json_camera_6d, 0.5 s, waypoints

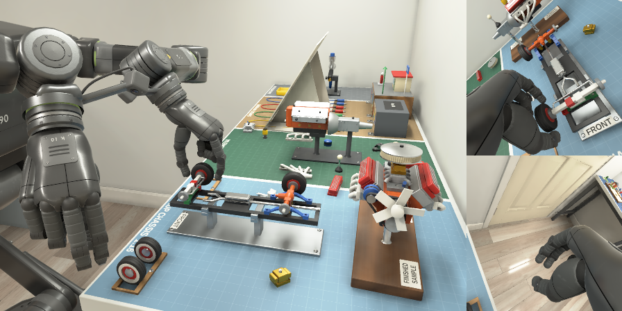R -166 107 460, 2 93 38, 37 34 -86, 19, tips 15 30 124, 24 64 125, 6 64 125, -10 40 66, -22 40 59. L -59 32 753, 2 93 38, -96 -9 27, 32, tips 15 -15 124, 14 -79 126, 6 -44 65, -10 -42 57, -22 -41 52. Base. Camera 1181, -2 -93 -38
{"right": {"position": [-0.166, 0.107, 0.460], "rotation": [0.930, -0.159, 0.332, 0.367, 0.344, -0.864], "gripper": 0.019, "thumb": [0.015, 0.030, 0.124], "index": [0.024, 0.064, 0.125], "middle": [0.006, 0.064, 0.125], "ring": [-0.010, 0.040, 0.066], "little": [-0.022, 0.040, 0.059]}, "left": {"position": [-0.059, 0.032, 0.753], "rotation": [-0.281, 0.366, -0.887, -0.960, -0.087, 0.268], "gripper": 0.032, "thumb": [0.015, -0.015, 0.124], "index": [0.014, -0.079, 0.126], "middle": [0.006, -0.044, 0.065], "ring": [-0.010, -0.042, 0.057], "little": [-0.022, -0.041, 0.052]}, "base": [0.000, 0.000, 0.000]}

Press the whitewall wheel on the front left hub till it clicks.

{"right": {"position": [-0.166, 0.107, 0.460], "rotation": [0.930, -0.159, 0.332, 0.368, 0.343, -0.864], "gripper": 0.020, "thumb": [0.015, 0.030, 0.124], "index": [0.024, 0.064, 0.125], "middle": [0.006, 0.064, 0.125], "ring": [-0.010, 0.040, 0.066], "little": [-0.021, 0.040, 0.059]}, "left": {"position": [-0.057, 0.029, 0.760], "rotation": [-0.281, 0.360, -0.890, -0.960, -0.086, 0.268], "gripper": 0.034, "thumb": [0.015, -0.013, 0.124], "index": [0.015, -0.080, 0.126], "middle": [0.006, -0.043, 0.074], "ring": [-0.010, -0.041, 0.065], "little": [-0.021, -0.039, 0.059]}, "base": [0.000, 0.000, 0.000]}
